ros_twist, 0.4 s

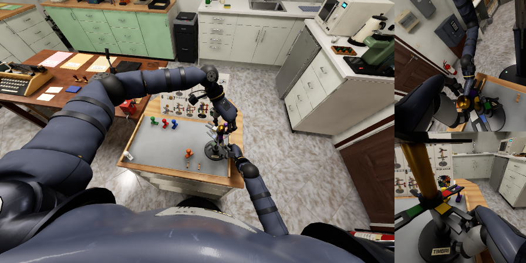R 444 -94 29, 22 58 -78, 94 -34 1, 20, tips 17 23 124, 16 72 125, 6 44 73, -10 41 65, -21 40 59. L 457 -52 243, -1 0 -100, 54 84 -1, 41, tips 15 -19 124, 24 -74 125, 7 -75 125, -10 -41 63, -22 -39 56. Base. Head 8 57. Camera 118 9 716, 54 8 -84, 14 -99 0

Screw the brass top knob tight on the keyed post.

right_twist: {linear: {x: 0.000, y: 0.000, z: 0.000}, angular: {x: 0.00, y: 0.00, z: 0.00}}
right_gripper: {position: 0.024}
right_thumb: {thumb_x: 0.000, thumb_y: 0.000, thumb_z: 0.000}
right_index: {index_x: 0.000, index_y: 0.000, index_z: 0.000}
right_middle: {middle_x: 0.000, middle_y: 0.000, middle_z: 0.000}
right_ring: {ring_x: 0.000, ring_y: 0.000, ring_z: 0.000}
right_little: {little_x: 0.000, little_y: 0.000, little_z: 0.000}
left_twist: {linear: {x: -0.002, y: 0.000, z: 0.000}, angular: {x: 0.02, y: 0.00, z: 1.31}}
left_gripper: {position: 0.041}
left_thumb: {thumb_x: 0.000, thumb_y: 0.000, thumb_z: 0.000}
left_index: {index_x: 0.000, index_y: 0.000, index_z: 0.000}
left_middle: {middle_x: 0.000, middle_y: 0.000, middle_z: 0.000}
left_ring: {ring_x: 0.000, ring_y: -0.001, ring_z: 0.006}
left_little: {little_x: 0.001, little_y: -0.001, little_z: 0.008}
cmd_vel: {linear: {x: 0.000, y: 0.000}, angular: {z: 0.000}}
head: {pan: 0.00, tilt: 0.00}
